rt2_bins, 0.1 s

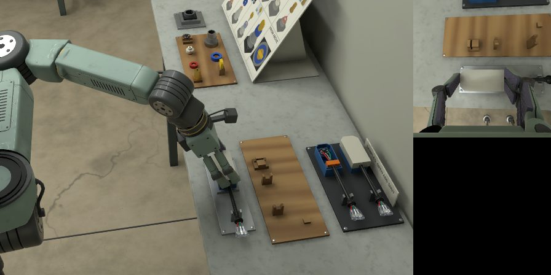R 650 169 50, 45 4 -89, -1 -100 -5, 86. Camera 456 -633 909, 14 71 -69, 98 -19 0

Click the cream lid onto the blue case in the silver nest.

0 128 129 128 128 129 128 93
